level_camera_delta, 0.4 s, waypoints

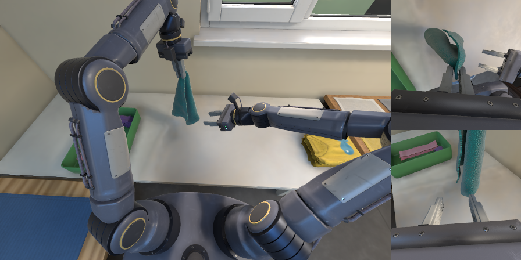R 61 513 420, -75 54 38, 45 0 89, 47. L -56 351 507, 16 98 -7, 91 -17 -39, 11. Base. Head 3 55. Camera 728, 0 82 57, 100 0 0

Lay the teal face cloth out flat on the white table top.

R450519502501509504495 L500500500500500500495 B500500500
